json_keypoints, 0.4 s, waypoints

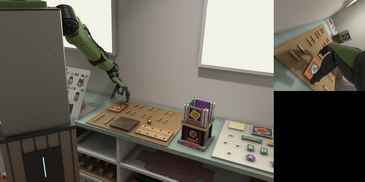R 356 -525 68, -24 31 -92, -76 -65 -3, 95, tips 15 -8 124, 24 101 126, 6 102 126, -10 40 66. Base. Camera -1032 40 685, 84 -42 -35, -44 -90 1
{"arm": {"points": [383.7, -562.8, 178.5, 399.1, -488.0, 69.6, 311.9, -562.6, 66.5], "thumb": [14.9, -8.1, 124.2], "index": [23.8, 101.5, 125.6], "middle": [6.3, 102.1, 125.5], "ring": [-10.2, 40.4, 66.0]}, "base": [0.0, 0.0, 0.000]}

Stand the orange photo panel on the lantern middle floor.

{"arm": {"points": [371.3, -546.2, 139.6, 398.0, -487.4, 23.3, 311.2, -562.2, 22.1], "thumb": [14.9, -7.8, 124.3], "index": [23.6, 101.0, 125.7], "middle": [6.2, 101.9, 125.5], "ring": [-10.2, 40.3, 65.4]}}
